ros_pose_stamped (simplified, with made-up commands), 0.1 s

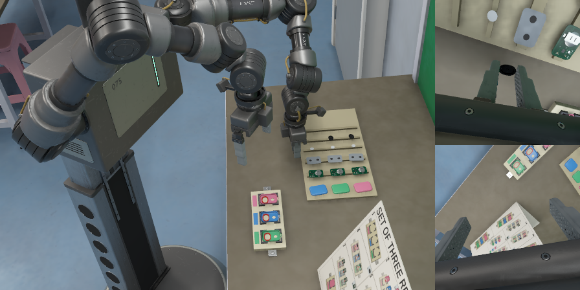R 457 8 421, 0 0 -100, 0 100 0, 110. L 383 369 52, 0 0 -100, 59 -80 0, 22. Camera 986 -834 1349, -44 59 -68, 85 52 -11
right_pose: {position: {x: 0.4568, y: 0.0082, z: 0.4210}, orientation: {x: 0.000, y: -1.000, z: 0.000, w: 0.000}}
right_gripper: {position: 0.1100}
left_pose: {position: {x: 0.3833, y: 0.3688, z: 0.0515}, orientation: {x: 0.950, y: 0.312, z: 0.002, w: 0.002}}
left_gripper: {position: 0.0224}

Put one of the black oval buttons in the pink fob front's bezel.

right_pose: {position: {x: 0.4567, y: 0.0081, z: 0.4211}, orientation: {x: 0.000, y: -1.000, z: 0.000, w: 0.000}}
left_pose: {position: {x: 0.3805, y: 0.3130, z: 0.0513}, orientation: {x: 0.954, y: 0.300, z: 0.002, w: 0.002}}
left_gripper: {position: 0.0207}
